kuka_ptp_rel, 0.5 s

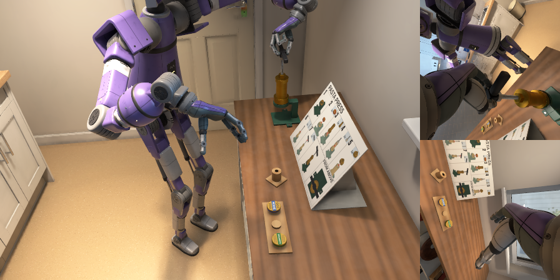R joints 43 54 -7 106 -122 71 129, 537 -369 372, 57 -40 -72, 57 82 0, 96, tips 15 -12 123, 21 106 124, 4 106 125, -13 107 122. L joints 117 67 -112 83 144 -93 -143, 398 299 337, 26 -42 -87, 83 56 -2, 20, tips 13 -28 124, 23 -63 125, 6 -63 125, -10 -43 56. Torso joints 531. Base. Camera 1013 -1019 1014, -49 62 -61, 82 56 -9

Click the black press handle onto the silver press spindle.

R: PTP_REL {A1 0.03, A2 -0.07, A3 -0.09, A4 -0.08, A5 -0.06, A6 -0.01, A7 -0.02}
L: PTP_REL {A1 -1.24, A2 -0.08, A3 -0.03, A4 -0.11, A5 -0.28, A6 0.80, A7 -0.85}
L: GRIP(4.1)
L: SET_thumb({thumb_x 3.1, thumb_y -17.6, thumb_z -17.1})
L: SET_index({index_x -1.2, index_y 10.1, index_z -6.5})
L: SET_middle({middle_x -0.8, middle_y 10.5, middle_z -7.9})
